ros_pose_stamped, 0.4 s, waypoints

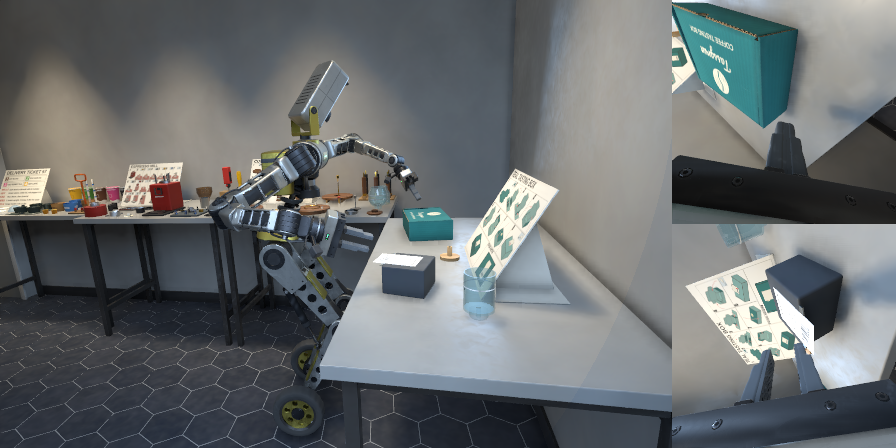R 268 -540 127, 93 19 -33, -35 13 -93, 26. L 484 202 109, 41 -54 -73, 10 83 -56, 0. Base. Camera 294 -1537 418, -10 97 -23, 99 9 -6
right_pose: {position: {x: 0.2683, y: -0.5397, z: 0.1273}, orientation: {x: -0.576, y: 0.577, z: -0.320, w: 0.483}}
right_gripper: {position: 0.0261}
left_pose: {position: {x: 0.4839, y: 0.2015, z: 0.1089}, orientation: {x: -0.014, y: 0.931, z: -0.295, w: 0.216}}
left_gripper: {position: 0.0000}
base: {forward: 0.0000, left: 0.0000, turn_left: 0.000}

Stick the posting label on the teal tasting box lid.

right_pose: {position: {x: 0.2748, y: -0.5286, z: 0.0878}, orientation: {x: -0.566, y: 0.573, z: -0.341, w: 0.484}}
left_pose: {position: {x: 0.4840, y: 0.2015, z: 0.1089}, orientation: {x: -0.014, y: 0.931, z: -0.295, w: 0.216}}
base: {forward: -0.0001, left: 0.0001, turn_left: 0.000}
